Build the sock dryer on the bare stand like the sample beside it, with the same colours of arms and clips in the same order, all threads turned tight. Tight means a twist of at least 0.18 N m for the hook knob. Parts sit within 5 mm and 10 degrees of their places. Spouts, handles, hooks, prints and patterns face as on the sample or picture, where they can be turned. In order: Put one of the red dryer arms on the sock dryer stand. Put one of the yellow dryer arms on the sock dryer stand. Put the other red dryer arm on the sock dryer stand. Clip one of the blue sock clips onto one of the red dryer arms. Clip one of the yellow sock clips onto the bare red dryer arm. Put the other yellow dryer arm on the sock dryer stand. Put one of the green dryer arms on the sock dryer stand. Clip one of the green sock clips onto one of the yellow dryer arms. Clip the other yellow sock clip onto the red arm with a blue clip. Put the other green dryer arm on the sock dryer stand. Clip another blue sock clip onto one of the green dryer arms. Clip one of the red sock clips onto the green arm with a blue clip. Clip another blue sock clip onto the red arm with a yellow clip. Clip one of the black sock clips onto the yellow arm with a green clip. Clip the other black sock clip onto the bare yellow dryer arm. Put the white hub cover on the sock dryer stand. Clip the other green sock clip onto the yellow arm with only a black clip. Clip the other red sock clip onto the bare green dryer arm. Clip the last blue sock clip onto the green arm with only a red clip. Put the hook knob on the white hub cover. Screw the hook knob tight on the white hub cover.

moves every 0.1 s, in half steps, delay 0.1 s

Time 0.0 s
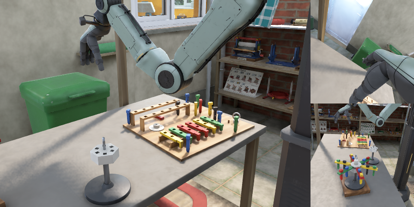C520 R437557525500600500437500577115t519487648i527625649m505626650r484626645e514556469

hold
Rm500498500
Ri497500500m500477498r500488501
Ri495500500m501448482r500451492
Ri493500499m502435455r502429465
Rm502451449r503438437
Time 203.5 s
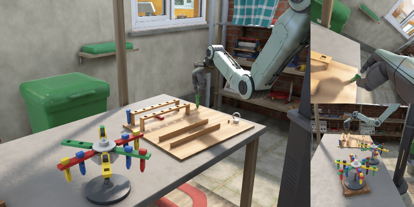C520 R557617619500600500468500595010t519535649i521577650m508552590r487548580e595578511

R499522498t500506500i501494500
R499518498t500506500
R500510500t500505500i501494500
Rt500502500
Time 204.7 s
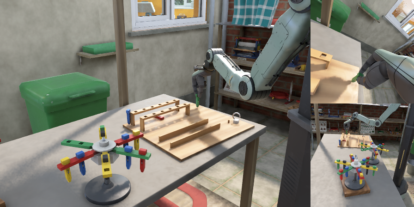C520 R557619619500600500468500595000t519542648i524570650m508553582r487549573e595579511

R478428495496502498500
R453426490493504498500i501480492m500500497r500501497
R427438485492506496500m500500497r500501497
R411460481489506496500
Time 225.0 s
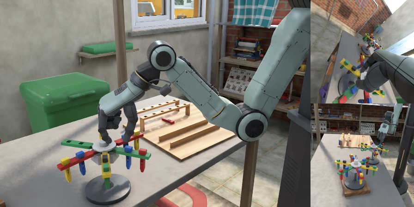C520 R473590436493599514403497474015t519531649i521580650m508552589r487548580e570588450

R534506597515490503500
R534506597515490503500
R534508597517490504500
R535510594517490504500
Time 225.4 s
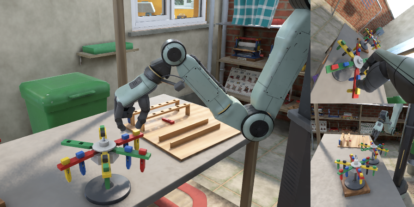C520 R480591455489597523406497467016t519531649i521580650m508552589r487548580e577591455

R535514594517490504500
R535514594517490504500
R535516594515490506500
R533518595515490506500
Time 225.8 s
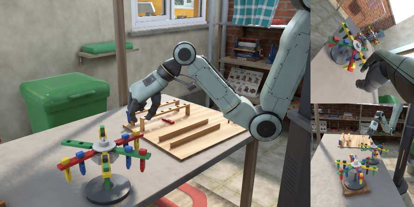C520 R488593476483593533409498459016t519531649i521580650m508552589r487548580e587594460

R533520595515490506500
R535522594515490506500
R533524592514492507500
R533524592514492507500
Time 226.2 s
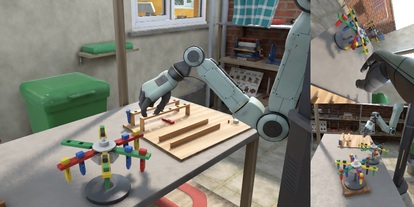C520 R496598498476588541413499451016t519531649i521580650m508552589r487548580e596595462

R533526592515490506500
R533528592515490506500
R533530592514492507500
R533532592513492510500
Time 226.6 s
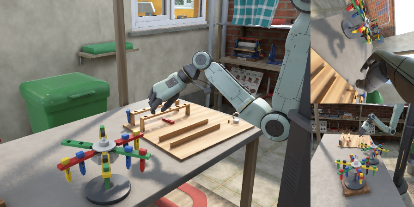C520 R503604519467582548417499444016t519531649i521580650m508552589r487548580e601596463

R533532592513490510500
R535534591514490507500
R533536592514492507500
R532538591512492508500
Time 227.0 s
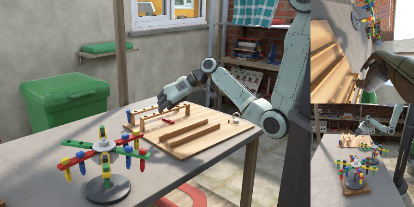C520 R511611540458574552421499438016t519531649i521580650m508552589r487548580e602596466

R532542588512492508500
R530548582512492508500
R524556569511494507500
R518556553508496504500
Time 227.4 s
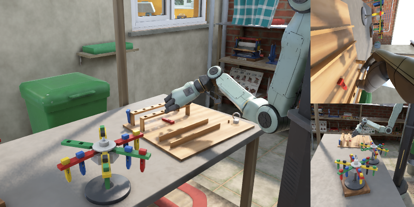C520 R517621559449567555426499433016t519531649i521580650m508552589r487548580e602595473

R510546528504498502500
R505530509
R503514500
hold
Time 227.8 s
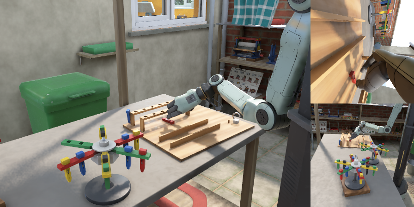C520 R519630565447564556427500432016t519531649i520580650m508552589r487548580e601594477

hold
hold
hold
R497510500
R497520500
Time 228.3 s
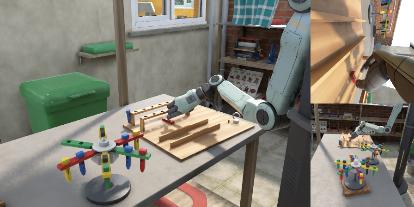C520 R519630565448564556427500432016t519531649i520580650m508552589r487548580e601594476

R498524501
R500524500t500502500i500499500
R500522500t500505500i500496500
R500518500
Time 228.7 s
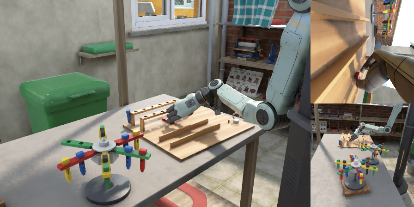C520 R519635565448564556427500432015t520532649i521580650m508552589r487548580e601594476

R500508500t500504500i500496500
Rt500504500i500496500
Rt500504500i501496500
Rt500499500i500498500
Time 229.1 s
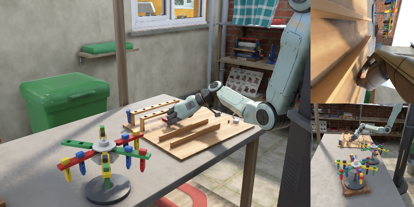C520 R519637565448564556427500432008t520537649i521576650m508552589r487548580e601594476

Rt501506498i501494498m500500499r500500499
Rt501514496i502487496m500500496r500500496
R502500499t502521493i503481493
R508494491i503482494m500500496r500500496
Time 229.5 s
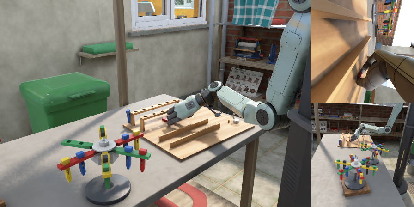C520 R519637564448564556427500432005t519538648i521574650m508552586r487548577e601594476

R514488483m500500496r500500497
R521486475m500500496r500500497
R525486468i503481494m500500496r500500497
R527488467m500500496r500501497
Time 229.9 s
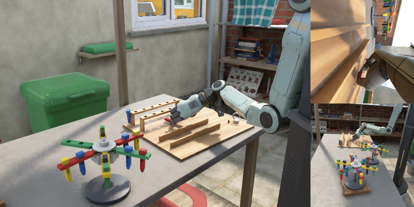C520 R523634559448564556427500432005t519539648i521574650m508552582r487548573e604595470

R525486468
R519474473m500500496r500501497
R512460477499502498500
R496446461493506495500m500501497r500501497
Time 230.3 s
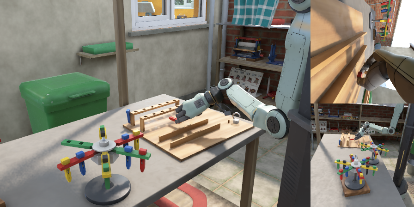C520 R528630553448564556427500432005t519539648i521574650m508552578r487550570e607596464

R479434441488512489500
R471438425481516484500
R466448413479520484500t503518494m500501500r500502499
R464456407476520484500
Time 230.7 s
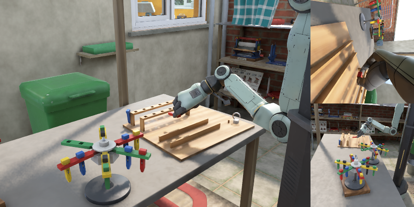C520 R523617539461575553420500440005t519539648i521574650m508553576r487550568e608596459

R464460405474520485500
R462460409473522486500
R459460411473522486500
R456462414471520488500
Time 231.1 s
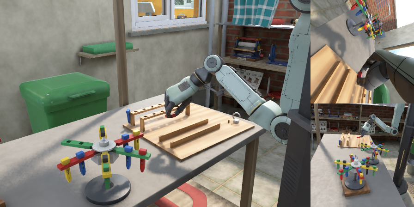C520 R515607515481589541410501457006t520539648i521574650m508554576r487552567e606596459

R453462416470520489500
R450462422470522489500
R447462424470522489500
R444464427469520492500
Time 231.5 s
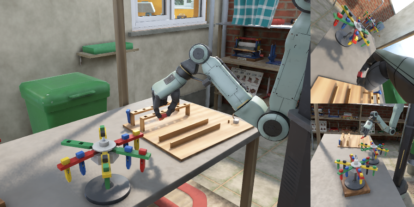C520 R505600499493596525404501470006t520539648i521574650m508554576r487552567e598595463

R442464431469520495500
R437462435469522495500
R434462440468522496500
R430464444469522497500
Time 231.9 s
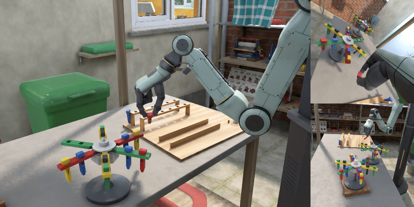C520 R490591481501600500401501489006t520539648i521574650m508554576r487552567e578591467

R426464450470522499500
R420464455469522500500
R416464459469522503500
R412464464470522505500
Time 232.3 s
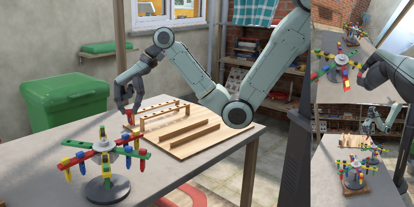C520 R474584471501598479400502503006t520539648i521574650m508554576r487552567e567586468

R409466469470522505500
R407470471470522505500
R406476469470522507500
R406486472471522509500
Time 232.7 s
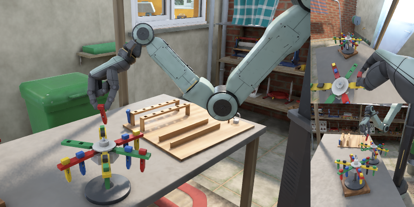C520 R453576462494590458402502519006t520539648i521574650m508554576r487552567e555579469

R409496472472522510500
R420520473475520511500
R435542479479518510500t504518494
R463546490488512507500
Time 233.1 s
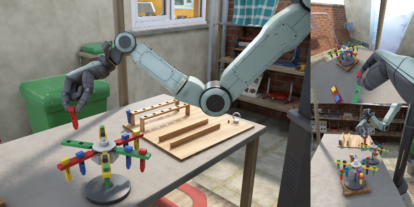C520 R433577455482580442406502533006t520539648i521574650m508554576r487552567e548575468

R489536499
R500520503
hold
R501502502
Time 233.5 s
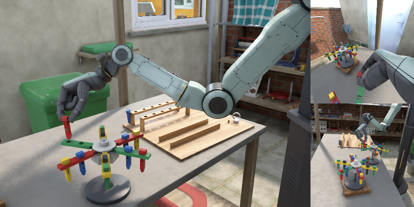C520 R430583455478577440407501536006t521539648i521574650m508554576r487552567e550576467

hold
hold
hold
R501500502501498504500
R500500500504494507500
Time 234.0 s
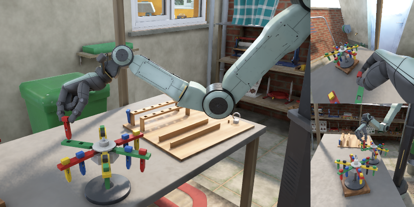C520 R430584455477577441407501537006t521539648i521574650m508554576r487552567e550577467

R502504499505492509500
R501506502505490509500
R501512502
R500518500
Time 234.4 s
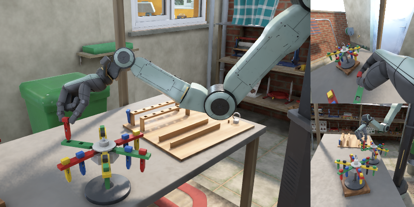C520 R430584455476578442405494531006t521539648i521574650m508554576r487552567e552578467

R502524499
R502528499
R501540502
R500550503
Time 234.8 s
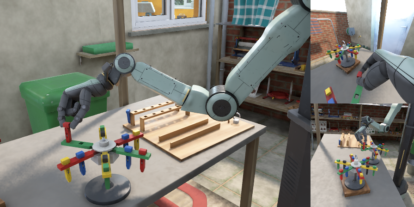C520 R430590455476578442405493530006t521539648i521574650m508554576r487552567e553579467

R500546503t502518495i503481493
R501536502501500502500t501513496i502485495
R503522500t500505499i500495499
R503510500t500500499i500501500
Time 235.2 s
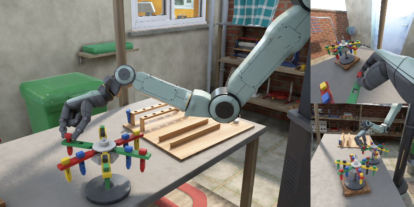C520 R430600455476578442405493530006t521539648i521574650m508554576r487552567e556580467

R501506502t500499500i500501500
hold
Rt499498500i500500499
R502504499t499496500i500502499
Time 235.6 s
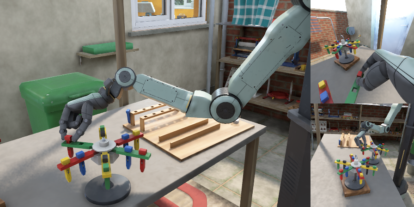C520 R430601455475578442405492530008t522538648i521577650m508554576r487552567e556581467

Rt498494500i500503500
R502496499t498493500i500503500
R502484499i500501500
R505472512502500499500t497497501i499500500m500498514r500496513
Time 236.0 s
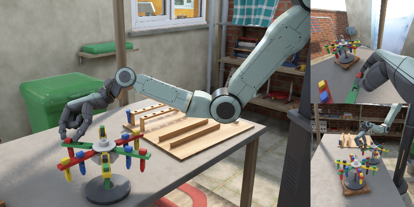C520 R430600455476578442405493530013t522535648i521580650m508554576r487552567e556581467

R511460538506500498500t499505500i500495499m500498513r500496512
R520464564510500497500t499499501i499501500m499499511
R526478583515498496500t500499500i500501500r500500503
R528494592516498494500t500505499i500495499m500501500r500500499
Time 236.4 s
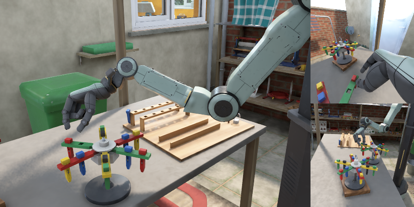C520 R433594463477581446405493530011t520534648i521578649m508552588r487548579e555580469

R527504595515500493500t500500501i500501500m500500501r500500501
R528508592515500493500t500501500i500499500
R528510592516498494500t501507499i501494499m500500498r500500499
R529510593518500493500t500501500i499502501m500501500r500501500
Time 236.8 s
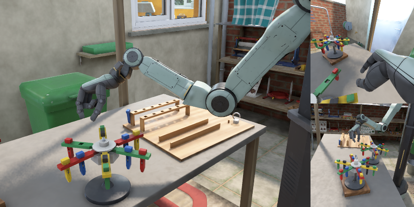C520 R440594484481587455404494529012t519534649i521578649m508552590r487548580e556579476

R529510593518500493500t500506499i500497499m500500499r500500499
R528508592516500494500t499495501i499504501m500500502r500500501
R529510591515500493500
R530510592516500491500t500495501m500500501
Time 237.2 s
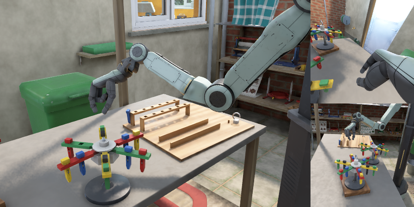C520 R447596506485593467404495528006t520538648i521576649m508553589r487548579e557577484

R529510593518500493500
R528510592516500494500
R528510592516500494500
R529510593518502493500
